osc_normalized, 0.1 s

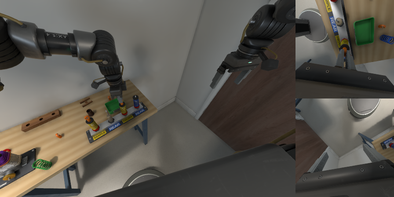R 375 -416 304, 0 0 -100, 0 100 0, 110. L 515 40 162, 0 0 -100, 100 -8 0, 7. Base. Camera 126 -18 584, 64 -16 -75, -23 -97 0

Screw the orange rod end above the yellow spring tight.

[0.000, 0.000, 0.000, 0.000, 0.000, 0.000, -1.00, 0.000, 0.000, 0.000, -0.001, 0.000, -0.358, 1.00, 0.000, 0.000, 0.000]
